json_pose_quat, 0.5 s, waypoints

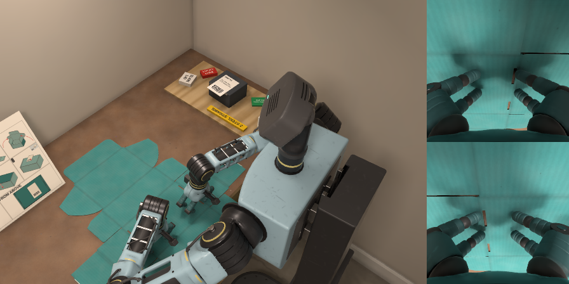R 363 -38 8, 13 -1 -99, 10 100 0, 43, tips 19 -31 118, 19 28 118, -19 30 119, -19 -30 119. L 384 156 7, 14 -1 -99, 10 100 0, 50, tips 19 33 118, 19 -33 117, -19 -35 119, -19 36 119. Base. Camera -175 670 1311, 37 -56 -74, -82 -57 2
{"right": {"position": [0.363, -0.038, 0.008], "rotation": [0.067, 0.049, 0.997, -0.002], "gripper": 0.043, "thumb": [0.019, -0.031, 0.118], "index": [0.019, 0.028, 0.118], "middle": [-0.019, 0.030, 0.119], "ring": [-0.019, -0.030, 0.119]}, "left": {"position": [0.384, 0.156, 0.007], "rotation": [0.069, 0.047, 0.996, -0.004], "gripper": 0.050, "thumb": [0.019, 0.033, 0.118], "index": [0.019, -0.033, 0.117], "middle": [-0.019, -0.035, 0.119], "ring": [-0.019, 0.036, 0.119]}, "base": [0.000, 0.000, 0.000]}

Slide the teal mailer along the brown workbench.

{"right": {"position": [0.379, -0.060, 0.005], "rotation": [0.070, 0.031, 0.997, 0.000], "gripper": 0.054, "thumb": [0.019, -0.035, 0.119], "index": [0.019, 0.035, 0.118], "middle": [-0.019, 0.035, 0.119], "ring": [-0.019, -0.035, 0.119]}, "left": {"position": [0.392, 0.136, 0.004], "rotation": [0.073, 0.029, 0.997, -0.002], "gripper": 0.064, "thumb": [0.019, 0.043, 0.119], "index": [0.019, -0.044, 0.120], "middle": [-0.019, -0.036, 0.119], "ring": [-0.019, 0.037, 0.119]}, "base": [0.000, 0.000, 0.001]}
